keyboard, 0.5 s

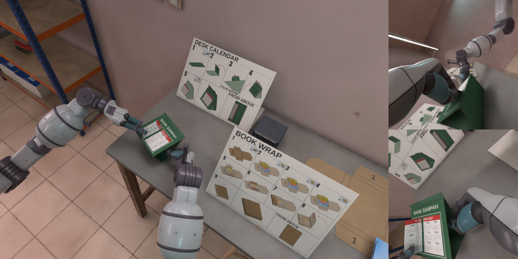R -75 919 585, -72 38 57, 66 62 42, 0, tips 22 49 153, 31 67 154, 6 65 154. L -184 843 637, 78 62 -8, -46 66 60, 0, tips 22 -50 152, 25 -65 155, 8 -56 78. Base. Camera 958, 3 79 61, 100 -3 0

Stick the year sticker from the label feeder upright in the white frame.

L> d3 r3 s4 i8 q2 j5 thumb -4 14 5 index -3 -16 7
